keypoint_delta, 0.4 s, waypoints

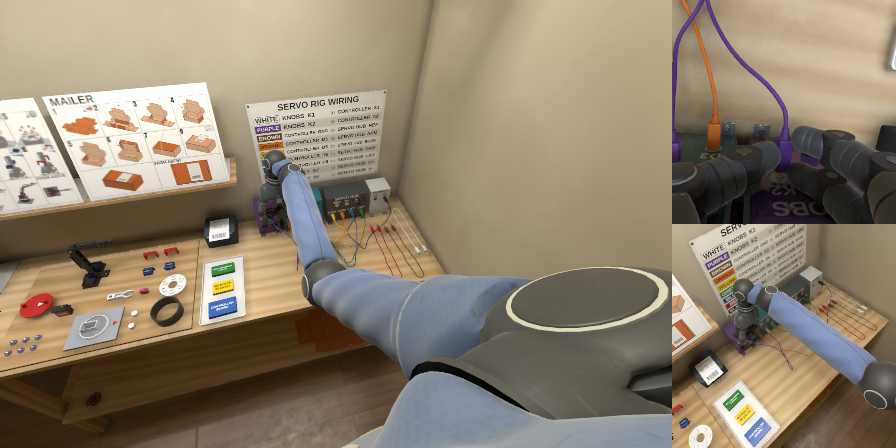R -254 836 869, -17 98 -4, -93 -17 -31, 6, tips 0 -14 176, 15 15 178, -15 13 178. Base. Head -34 45. Camera 944, 0 71 70, 100 0 0

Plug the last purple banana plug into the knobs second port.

R500499508494498496506500497t500517493i500487495m500488495 B500500500 E501500
